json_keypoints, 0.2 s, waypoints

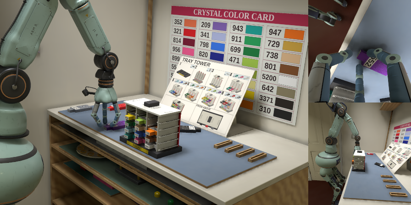R 346 -22 40, 1 0 -100, 100 2 1, 37, tips 0 -26 146, 23 13 147, -23 13 146. Base. Camera -471 -1240 527, 64 73 -26, 76 -65 5
{"arm": {"points": [345.1, -21.3, 160.0, 317.9, -22.2, 39.7, 375.0, -21.0, 40.4], "thumb": [0.0, -26.0, 146.1], "index": [23.1, 13.4, 146.9], "middle": [-23.4, 13.1, 146.4]}, "base": [0.0, 0.0, 0.000]}

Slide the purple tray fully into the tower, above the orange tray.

{"arm": {"points": [342.9, -21.8, 147.0, 315.7, -22.9, 26.7, 372.4, -21.2, 27.3], "thumb": [0.0, -25.4, 146.1], "index": [22.9, 13.2, 146.8], "middle": [-23.4, 13.2, 146.6]}}
